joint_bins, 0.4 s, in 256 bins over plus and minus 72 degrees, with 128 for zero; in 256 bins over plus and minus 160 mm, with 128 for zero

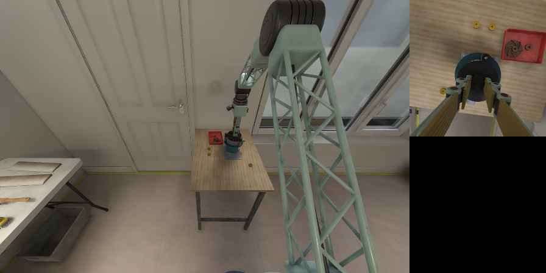R joints 1 47 84 0 49 -91, 916 -20 216, 0 0 -100, 100 0 0, 33. Torso joints 147. Base. Camera 66 210 830, 79 0 -61, 0 -100 0

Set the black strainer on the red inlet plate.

128 128 128 128 129 128 73 128 128 128 128
